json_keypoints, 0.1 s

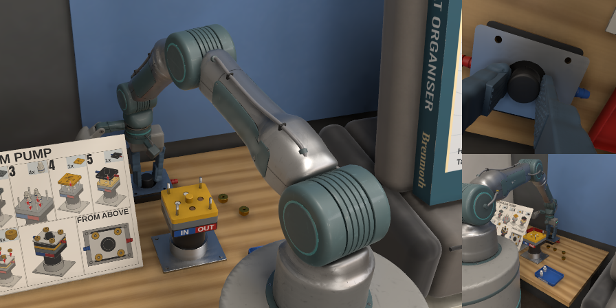R 699 198 36, 0 0 -100, -7 100 0, 32. Base. Camera -619 366 1086, 77 -24 -59, -26 -96 5
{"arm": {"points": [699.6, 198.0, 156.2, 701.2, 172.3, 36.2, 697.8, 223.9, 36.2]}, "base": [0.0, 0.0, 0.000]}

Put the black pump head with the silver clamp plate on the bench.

{"arm": {"points": [699.5, 197.8, 156.5, 701.5, 164.9, 36.6, 697.0, 230.6, 36.5]}, "base": [-0.1, 0.1, 0.000]}
